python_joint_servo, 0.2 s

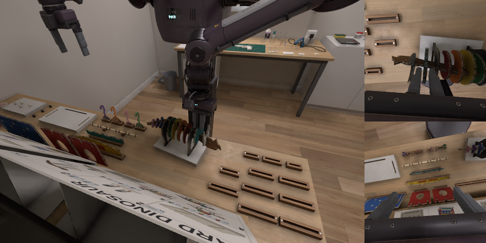R joints -17 134 24 119 -67 35 143, 413 -303 424, 0 0 -100, 0 100 0, 110. L joints 95 41 -121 122 -64 -11 -17, 354 156 177, 0 0 -100, -7 -100 0, 14. Torso joints 855. Base. Camera 798 323 586, -68 -36 -64, -43 90 -5
right.servo_j([-0.296, 2.334, 0.412, 2.083, -1.170, 0.619, 2.491])
right.gripper.move(0.110)
left.servo_j([1.664, 0.719, -2.118, 2.121, -1.113, -0.193, -0.302])
left.gripper.move(0.014)
torso.move(0.855)
base.move(0.000, 0.000, 0.000)

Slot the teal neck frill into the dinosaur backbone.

right.servo_j([-0.295, 2.334, 0.412, 2.084, -1.170, 0.619, 2.491])
left.servo_j([1.739, 0.748, -2.064, 2.186, -1.189, -0.119, -0.256])
